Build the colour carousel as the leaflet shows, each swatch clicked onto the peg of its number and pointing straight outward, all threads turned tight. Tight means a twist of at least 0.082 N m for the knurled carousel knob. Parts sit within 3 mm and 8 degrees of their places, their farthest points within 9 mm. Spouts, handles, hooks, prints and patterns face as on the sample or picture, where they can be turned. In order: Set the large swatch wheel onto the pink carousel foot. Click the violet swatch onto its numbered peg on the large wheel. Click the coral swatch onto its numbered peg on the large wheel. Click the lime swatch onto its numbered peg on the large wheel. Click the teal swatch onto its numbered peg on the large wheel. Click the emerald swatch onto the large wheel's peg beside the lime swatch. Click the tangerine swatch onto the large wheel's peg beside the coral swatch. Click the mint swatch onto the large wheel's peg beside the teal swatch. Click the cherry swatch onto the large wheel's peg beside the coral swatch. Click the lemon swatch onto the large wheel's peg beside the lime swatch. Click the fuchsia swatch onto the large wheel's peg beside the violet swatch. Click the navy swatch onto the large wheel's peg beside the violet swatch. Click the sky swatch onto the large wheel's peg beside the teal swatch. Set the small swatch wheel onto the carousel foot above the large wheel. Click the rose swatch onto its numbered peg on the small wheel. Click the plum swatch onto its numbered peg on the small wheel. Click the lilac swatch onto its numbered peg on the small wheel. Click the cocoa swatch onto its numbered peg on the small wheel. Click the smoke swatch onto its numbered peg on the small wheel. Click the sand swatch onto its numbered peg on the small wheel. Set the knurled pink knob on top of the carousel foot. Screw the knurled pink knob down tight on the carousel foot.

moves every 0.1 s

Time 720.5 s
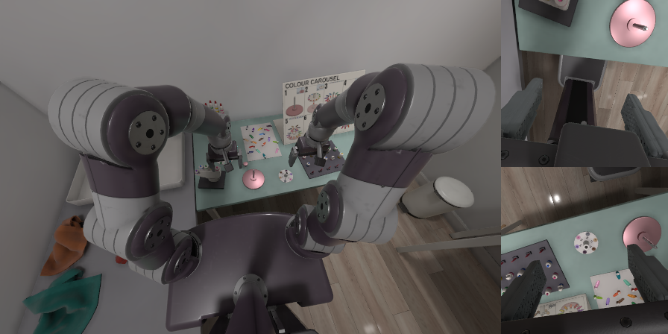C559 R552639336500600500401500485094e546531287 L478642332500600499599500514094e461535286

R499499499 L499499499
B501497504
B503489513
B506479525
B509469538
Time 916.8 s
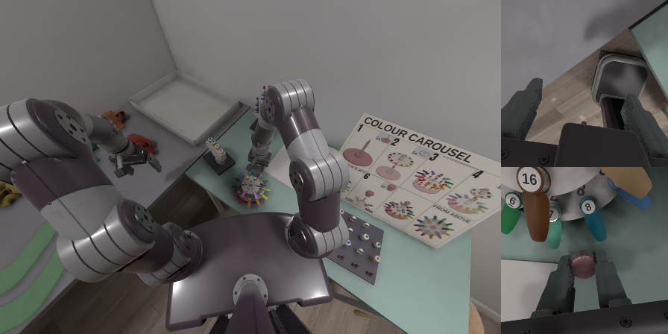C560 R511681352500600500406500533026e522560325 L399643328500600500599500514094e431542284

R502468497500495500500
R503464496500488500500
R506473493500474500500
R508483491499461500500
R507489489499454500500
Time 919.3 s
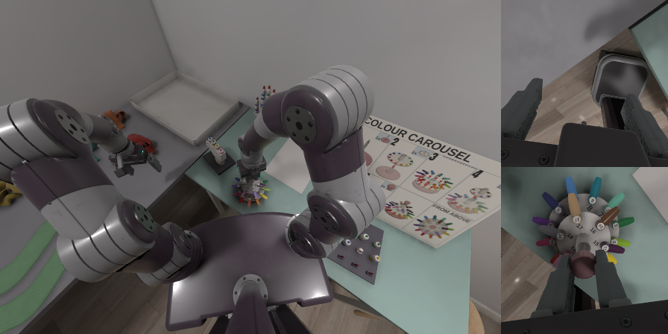C559 R502653325500600500593499538026e526537294 L399643328500600500599500514094e431542284

hold
R501499499
hold
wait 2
R501502499
R501504499
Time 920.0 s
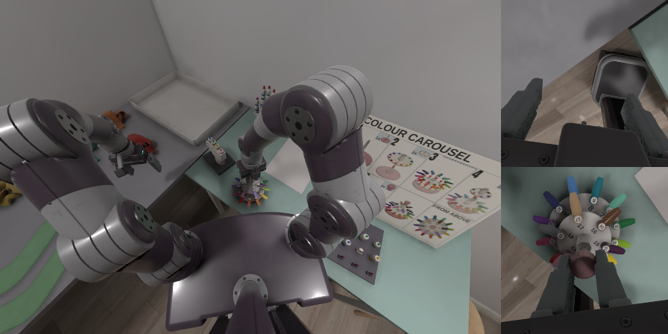C559 R502653325500600500592500538026e526537294 L399643328500600500599500514094e431542284

R501505499
R501505499
R501505499
R501505499
R501506499
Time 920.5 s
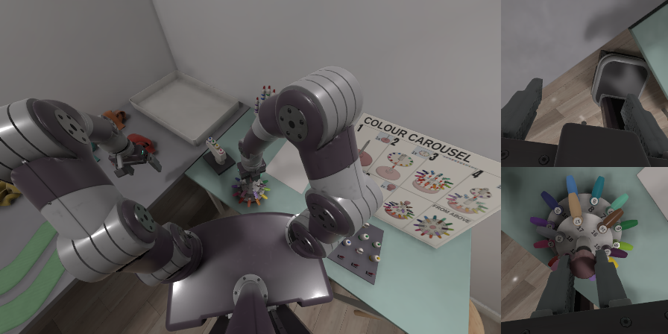C559 R502657324500600500592500538026e524538296 L399643328500600500599500514094e431542284

R501505499
R501503499
R501502499
hold
hold
hold
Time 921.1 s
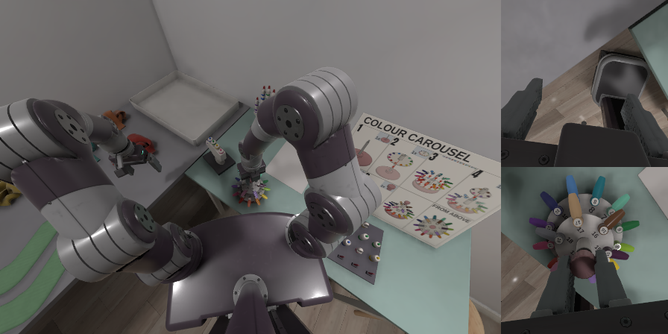C559 R502658325500600501592500538026e523539297 L399643328500600500599500514094e431542285

R500502499500517500500
R499501499499535500500
R499501499499547501500
R499501500500555501500
R499501500500558500500
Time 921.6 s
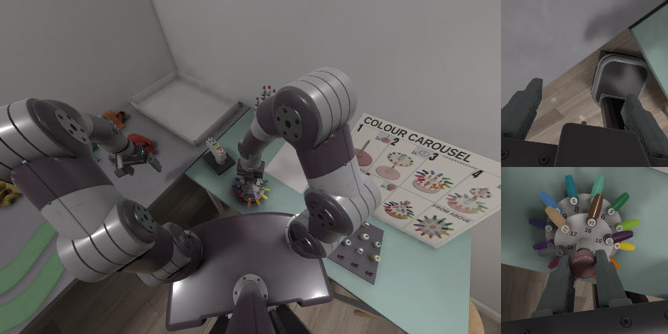C559 R501658325500600500597500474026e523539297 L399643328500600500599500514094e431542285

R499501500500559500500
R499501501500559501500
R500501501500559501500
R500501501500559500500
R500501501500558500500
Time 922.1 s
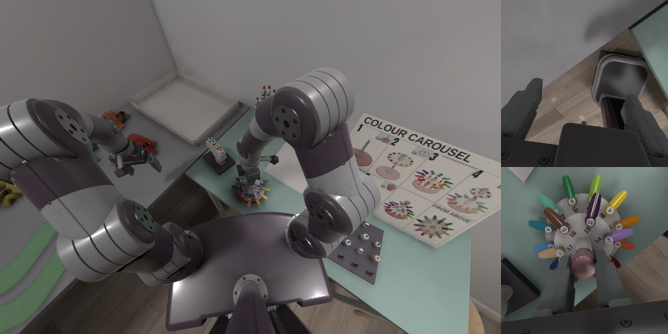C559 R500658325500600500522500402026e523540298 L399643328500600500599500514094e431542284

R501501501500559500500
R502501501500559500500
R502501501500559500500
R502501501500559500500
R503501500500559500500
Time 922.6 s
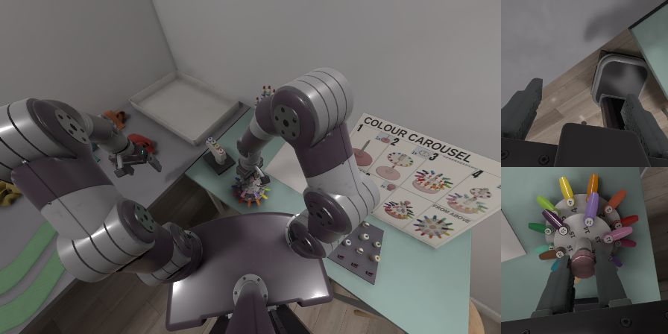C559 R501658326500600500424500435026e523540298 L399643328500600500599500514094e431542284

R503501500500559500500
R503501500500559500500
R503501499500558500500
R503501499500558500500
R503502498500559500500
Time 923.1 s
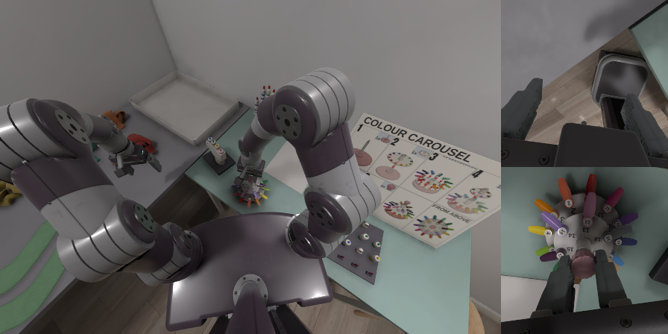C559 R502658327500600500404500528026e523540298 L399643328500600500599500514094e431542284

R502502498500559500500
R502502497500559500500
R502502497500558500500
R501502497500559500500
R501502497500559500500
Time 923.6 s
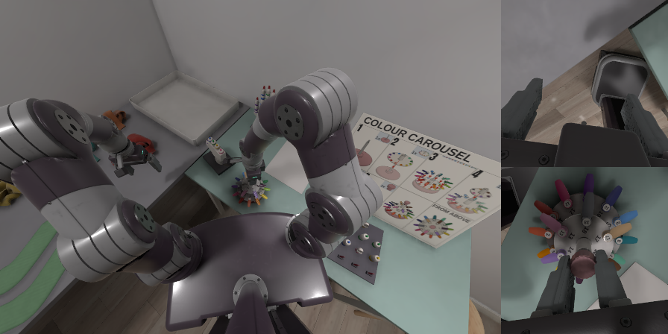C559 R502658326500600500491500600026e524540298 L399643328500600500599500514094e431542285

R500502497500557501500
R500502497500550500500
R500502498500538500511
R500502499500521500500
R500501499500508500500
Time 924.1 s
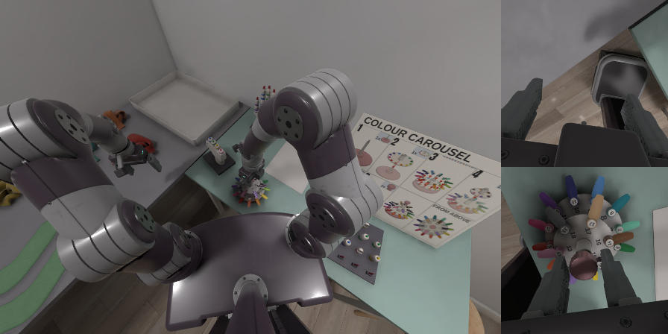C559 R502658325500600500563500578037e524540297 L399643328500600500599500514094e431542284

R501499499
hold
hold
hold
R499498500500483500500
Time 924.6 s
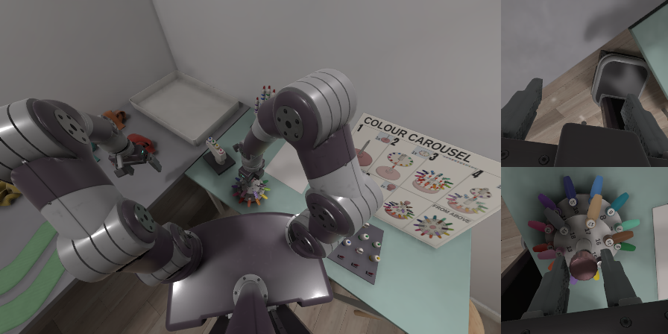C559 R502658325500600500564500577037e524540297 L399643328500600500599500514094e431542284

R498497501500465500500
R498498501500453500500
R500499500500446500500
R501499500500443500500
R501499499500441500500
